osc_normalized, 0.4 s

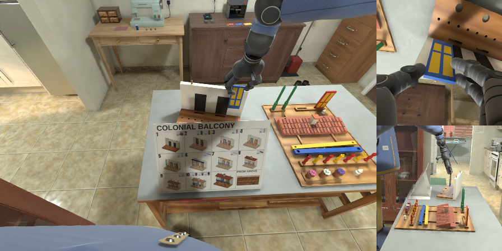R 777 47 1029, 33 8 -94, -42 91 -7, 45, tips 0 -35 176, 15 29 177, -15 38 178. Base. Camera 129 26 1483, 60 25 -76, 38 -93 0

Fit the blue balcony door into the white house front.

[-0.109, 0.572, -0.121, 0.005, 0.007, -0.062, 0.60, 0.000, 0.000, 0.000, 0.000, 0.000, 0.000, 0.000, 0.000, 0.000, 0.000, 0.000, 0.000]
